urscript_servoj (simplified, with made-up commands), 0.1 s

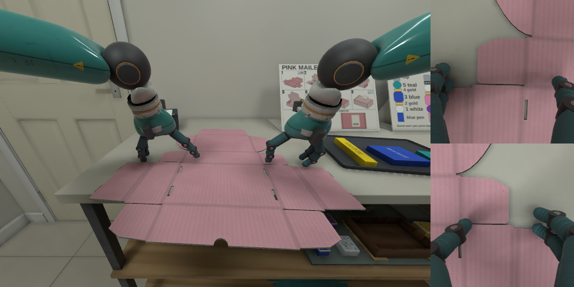R joints 83 59 -83 100 -116 60 -22, 555 -194 843, 37 4 -93, 0 -100 -4, 79, tips 0 -49 146, 12 47 147, -12 48 147. L joints 81 49 -76 92 -118 65 -26, 577 128 844, 37 -8 -92, -6 -100 7, 126, tips 0 75 145, 12 -74 147, -12 -74 146. Torso joints 469. Base. Head 0 25. Camera 200 0 1052, 91 0 -42, 0 -100 0
right: servoj([1.4474, 1.0347, -1.4506, 1.7431, -2.0188, 1.0526, -0.3900])
right: rq_move(95)
right: set_thumb([0.000, -0.049, 0.146])
right: set_index([0.012, 0.047, 0.147])
right: set_middle([-0.012, 0.048, 0.147])
left: servoj([1.4086, 0.8519, -1.3246, 1.6128, -2.0554, 1.1263, -0.4523])
left: rq_move(0)
left: set_thumb([0.000, 0.075, 0.145])
left: set_index([0.012, -0.074, 0.147])
left: set_middle([-0.012, -0.074, 0.146])
set_torso([0.469])
set_base([0.000, 0.000, 0.0000])
set_head([-0.0013, 0.4347])

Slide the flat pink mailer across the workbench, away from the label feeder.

right: servoj([1.4377, 1.0576, -1.4477, 1.7987, -2.0116, 1.0697, -0.3591])
right: rq_move(94)
right: set_index([0.012, 0.048, 0.147])
left: servoj([1.4048, 0.8657, -1.3234, 1.6511, -2.0332, 1.1507, -0.4391])
left: set_middle([-0.012, -0.072, 0.147])
set_base([0.000, 0.000, 0.0001])
